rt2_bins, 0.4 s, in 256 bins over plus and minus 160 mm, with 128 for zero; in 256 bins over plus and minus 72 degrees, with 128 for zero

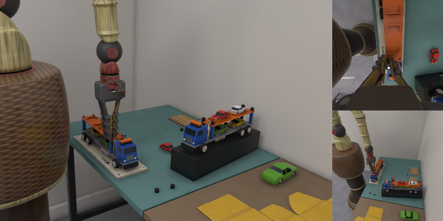R 326 -114 120, 1 0 -100, 97 -22 1, 12. Base. Camera -354 -944 573, 72 62 -33, 66 -75 4

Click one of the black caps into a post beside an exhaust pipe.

0 130 127 128 128 128 128 242 128 128 128
